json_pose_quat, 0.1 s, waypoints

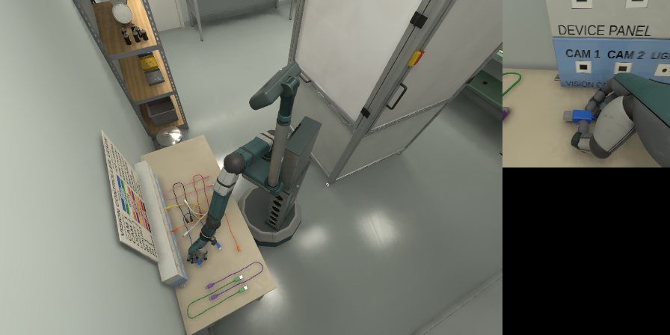R 53 692 -1, -48 45 -76, 69 73 0, 7, tips 17 31 107, 18 63 108, 6 43 74. Base. Camera -295 735 1283, 30 -45 -84, -83 -56 1
{"arm": {"position": [0.053, 0.692, -0.001], "rotation": [0.325, -0.348, -0.870, -0.128], "gripper": 0.007, "thumb": [0.017, 0.031, 0.107], "index": [0.018, 0.063, 0.108], "middle": [0.006, 0.043, 0.074]}, "base": [0.000, 0.000, 0.000]}

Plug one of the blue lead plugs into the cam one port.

{"arm": {"position": [0.053, 0.692, 0.000], "rotation": [0.324, -0.348, -0.870, -0.128], "gripper": 0.000, "thumb": [0.018, 0.039, 0.102], "index": [0.019, 0.053, 0.104], "middle": [0.006, 0.043, 0.071]}}
